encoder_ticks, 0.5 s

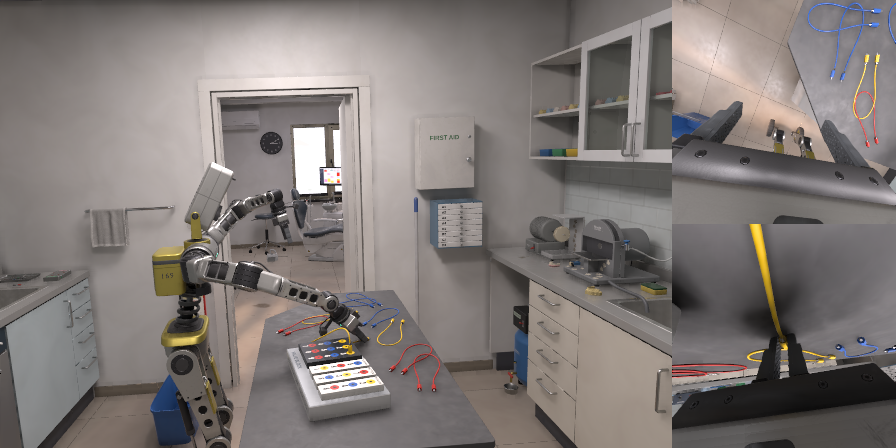R joints 96 53 -123 73 -73 25 -5, 626 -360 16, 61 20 -77, -30 95 0, 11. L joints 132 55 -102 108 109 -96 57, 418 240 287, 24 0 -97, 8 -100 2, 110. Torso joints 473. Base. Camera 270 -1954 679, 17 97 -15, 98 -17 -4
3142,2656,650,2875,1213,2330,1987,11,3548,2672,890,3273,3283,956,2697,110,473,0,0,2048

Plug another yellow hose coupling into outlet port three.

3313,2719,649,2934,1137,2518,1939,0,3548,2672,890,3273,3283,956,2697,110,473,0,0,2048
